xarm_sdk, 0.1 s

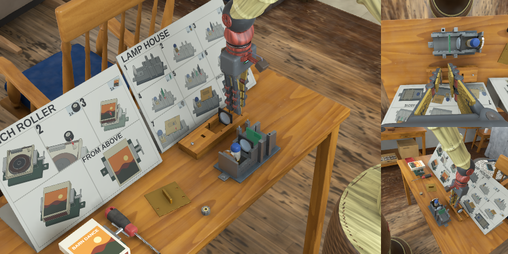R 607 -65 130, 0 0 -100, -7 100 0, 20. Base. Camera -283 883 1206, 56 -49 -67, -68 -73 -4
arm.set_servo_cartesian([607.4, -65.4, 130.2, -180.0, -0.1, -176.2])
arm.set_gripper_position(129)
base.move(0.0, 0.0, 0.0)

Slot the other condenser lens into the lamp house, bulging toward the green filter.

arm.set_servo_cartesian([650.5, -74.5, 122.1, -179.9, 0.3, -176.2])
base.move(0.0, 0.2, 0.0)
